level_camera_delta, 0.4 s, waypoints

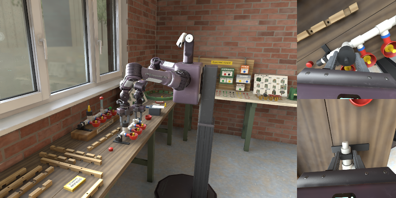R -74 641 1670, 0 100 0, 95 0 -32, 34. L -160 581 1416, 0 100 0, 82 0 58, 45. Base. Camera 692, 1 27 96, 100 -2 0

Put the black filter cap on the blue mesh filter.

R500499500500501500466 L500502500500602500490 B500501500
